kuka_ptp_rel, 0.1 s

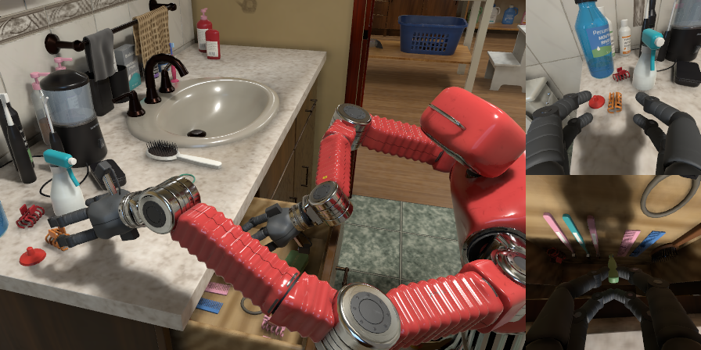R joints 134 -6 -95 91 49 -85 4, 675 175 734, 82 9 -57, -12 99 -1, 6, tips 18 -11 146, 18 11 147, -18 5 145, -18 -4 145. L joints 134 46 -81 61 -98 47 -91, 914 388 912, 90 -15 -41, -22 -97 -14, 62, tips 18 39 147, 18 -39 147, -18 -39 147, -18 39 147. Torso joints 50. Camera 413 917 1392, 23 -82 -52, -96 -27 -1

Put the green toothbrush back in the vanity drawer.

R: PTP_REL {A1 0.17, A2 -0.61, A3 -0.35, A4 -1.11, A5 0.72, A6 -0.02, A7 1.20}
R: GRIP(0.0)
L: PTP_REL {A1 -0.17, A2 0.04, A3 -0.04, A4 0.04, A5 -0.01, A6 -0.11, A7 0.02}
L: GRIP(62.6)
SET_torso({t1 1.0})
